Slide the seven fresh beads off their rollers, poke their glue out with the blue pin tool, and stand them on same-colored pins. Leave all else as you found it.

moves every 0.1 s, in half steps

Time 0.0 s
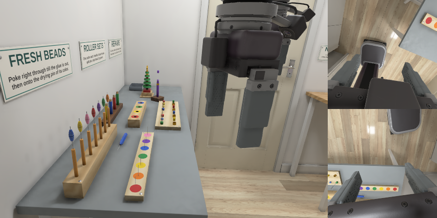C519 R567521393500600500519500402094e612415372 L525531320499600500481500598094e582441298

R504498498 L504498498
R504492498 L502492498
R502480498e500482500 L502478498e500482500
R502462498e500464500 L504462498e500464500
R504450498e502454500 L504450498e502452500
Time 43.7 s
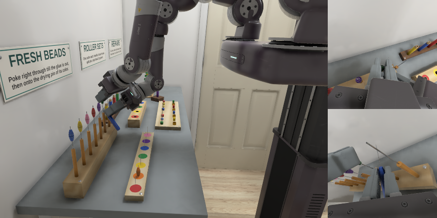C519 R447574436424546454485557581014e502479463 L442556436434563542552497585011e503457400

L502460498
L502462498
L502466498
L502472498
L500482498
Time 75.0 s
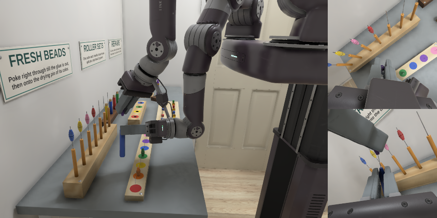C519 R471569393404496473474544586013e529503411 L468556402447582522569528566011e507440387

L502502500
L502502500
L504502498
hold
L504502498
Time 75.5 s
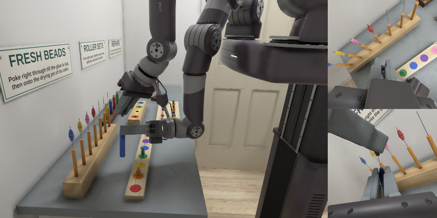C519 R471569393404496473474544586013e529503411 L468557401447582522569528566011e507441387

hold
L502502500
L502502500
L504502500
L504502500
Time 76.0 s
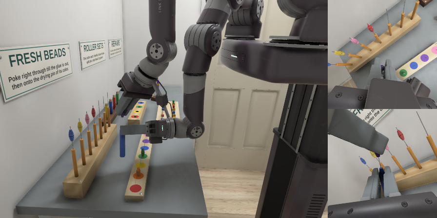C519 R471569393404496474475544586013e529503411 L468557401447582522569528566011e507441387

hold
L504502498
hold
hold
L502502500
hold
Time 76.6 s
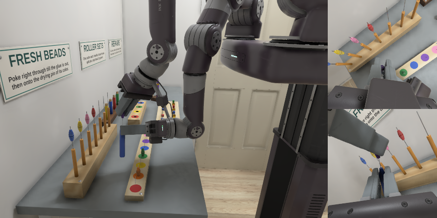C519 R471569393404496473474544586013e529503411 L468558401447582522570528566011e506442386

L502502500
L504502500
L504502498
hold
L502502500
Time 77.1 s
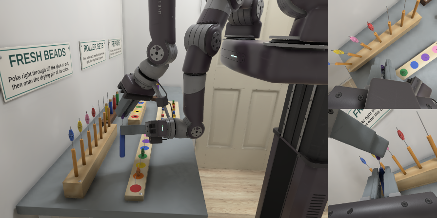C519 R471569392404496473474544586013e529503411 L468558401447582522570528566011e506442386

L502502500
hold
L504502500
hold
L504502498
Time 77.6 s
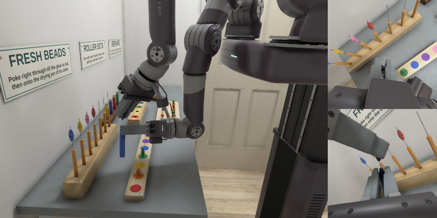C519 R471569393404496473474544586013e530503411 L468559400447582522569528566011e506443386

L502502498
L502504498
L502504498
L504504498
L502502500
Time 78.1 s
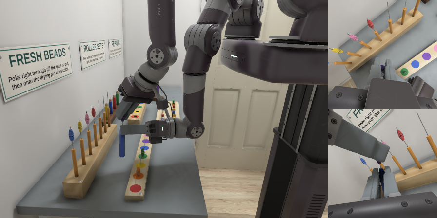C519 R471569393404496474474544586013e529503411 L468560400447582522570528566011e505444386

hold
hold
L503490506
L501480510
L502470514
L500464518
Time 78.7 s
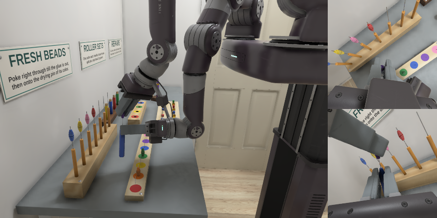C519 R470569393404496474475545586013e529503411 L468557401447582522569528566011e507441387

L500462520
L500460518
L505460513
R502500504 L513462507
R502500520500502496500 L524474495504498502500
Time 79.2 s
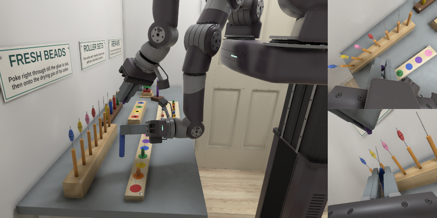C519 R470569393404496474475545586013e529503412 L469547405447582522569528566011e513432388

R503500542499502492500 L533492486508496501500
R504500572497504488500 L534518484514494502500
R502502596496508484500 L533538486521492504500
R502502608496510482500 L533548490523490506500
R504498610496508482500 L532550497523488506500
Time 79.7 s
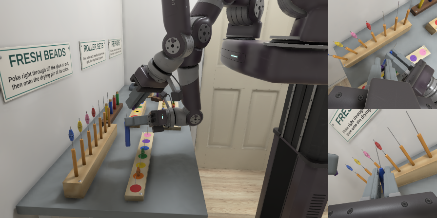C519 R471570412403507478484549586013e522497421 L477552401443577529564519574011e509439385

R506480606496508484500 L526548517521490506500
R505462598497508488500 L519546544517492506500
R502450596497506490500 L515546565515492504500
R502442592497506494500 L512544577514494502500
R502438590497506494500 L509544584515494504500
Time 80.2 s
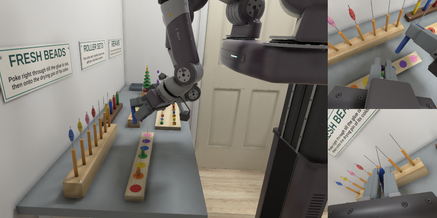C519 R471561438403519483495553585013e512483445 L481565413438569536558509581011e508458398

R502438588497504494500 L509544582515494504500
R502438588497504494500 L509544582515494504500
R501438584499504494500 L508544578514494502500
R501450566500504496500 L507544562512496501500
R501466546500502498500 L505542542508496501500e514552539
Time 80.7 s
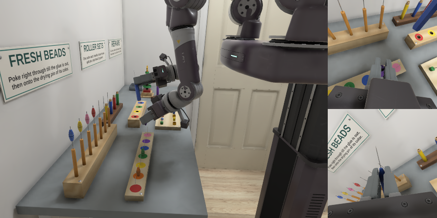C519 R472546460404524487502554584013e512465472 L483578434433562541553500585011e517473414

R500482522 L502536520e503542526
L502526504
L502512498
hold
hold
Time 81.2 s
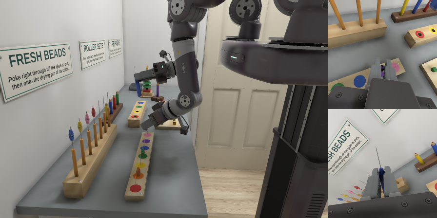C519 R471544463404525487503554584013e514462476 L483584436433561541552499585011e518480418

hold
hold
hold
R501496494
hold
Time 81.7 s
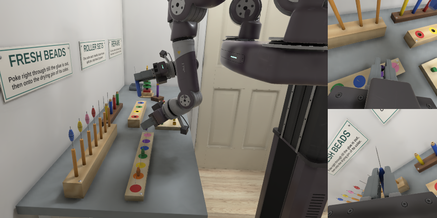C519 R471544463404525487503554584013e514462475 L483584437433561541552499585011e518480418

R502498496
hold
hold
L502500498
L502502498
L502504498
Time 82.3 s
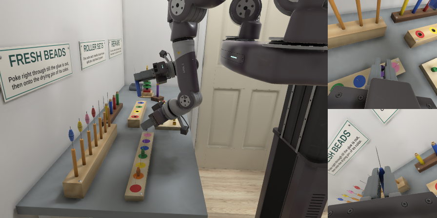C519 R471544463404525487503554584013e514462475 L483584437433561541552499585011e518480418

L502504498
L502506498
L502508498
L502508498
L502506498
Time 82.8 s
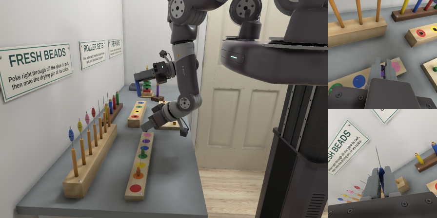C519 R471544463404525487503554584013e514462475 L483586437433561542552499585011e518482417

hold
hold
hold
hold
L502508498
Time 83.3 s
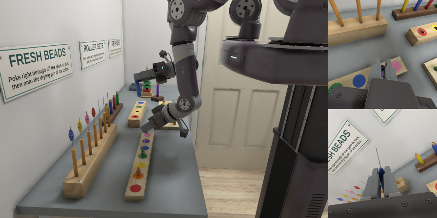C519 R471544463404525487503554584013e514462475 L483587436433562541552499585011e518483417

L502522498
L502534498
L502536498
L502528498
L504516498
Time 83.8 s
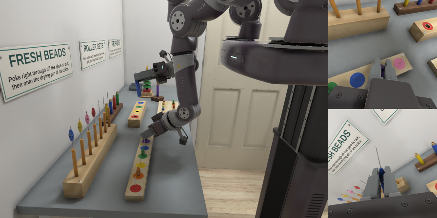C519 R471544463404525487503554584013e514462475 L483595436433561541552499585011e518491417

hold
L502500498500500500514
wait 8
L502498498
hold
hold
